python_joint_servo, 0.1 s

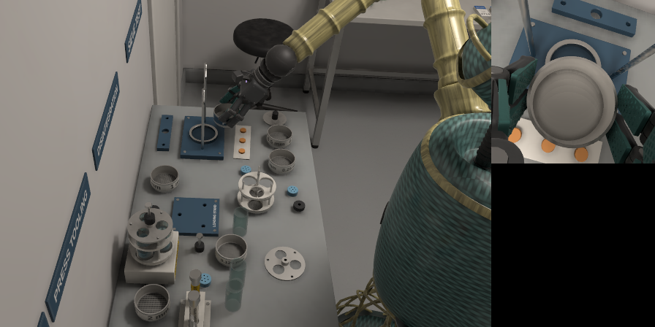R joints 144 42 30 124 79 28 55, 728 -181 915, 54 27 -80, 45 -89 0, 77. Torso joints 498. Camera 187 951 1868, 28 -68 -68, -90 -44 7
arm.servo_j([2.506, 0.729, 0.515, 2.161, 1.385, 0.487, 0.954])
arm.gripper.move(0.077)
torso.move(0.498)

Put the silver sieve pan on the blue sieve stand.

arm.servo_j([2.434, 0.685, 0.541, 2.099, 1.353, 0.464, 0.986])
arm.gripper.move(0.067)
